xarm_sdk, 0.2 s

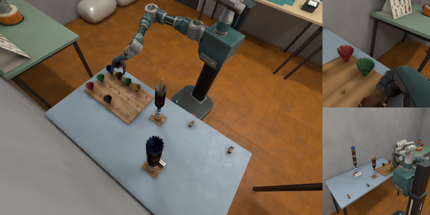R 573 -381 79, 40 23 -89, 50 -87 1, 44, tips 15 7 124, 15 87 125, 6 43 74, -10 40 66, -21 39 60. Base. Camera 904 331 898, -38 -32 -87, -72 69 6
arm.set_servo_cartesian([573.2, -381.1, 79.5, 179.6, -27.3, 30.3])
arm.set_gripper_position(386)
arm.move_thumb(14.6, 6.6, 124.0)
arm.move_index(15.0, 86.9, 125.4)
arm.move_middle(6.2, 43.5, 74.0)
arm.move_ring(-9.9, 40.0, 66.0)
arm.move_little(-21.0, 39.2, 59.9)
base.move(0.0, 0.0, 0.0)

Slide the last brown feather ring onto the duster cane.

arm.set_servo_cartesian([572.1, -380.3, 63.3, 179.7, -27.2, 30.3])
arm.set_gripper_position(385)
arm.move_thumb(14.7, 6.3, 124.0)
arm.move_index(15.0, 86.3, 125.4)
arm.move_middle(6.2, 43.5, 74.1)
arm.move_ring(-10.0, 40.0, 65.5)
arm.move_little(-20.7, 39.3, 60.0)
base.move(-0.1, 0.1, 0.0)
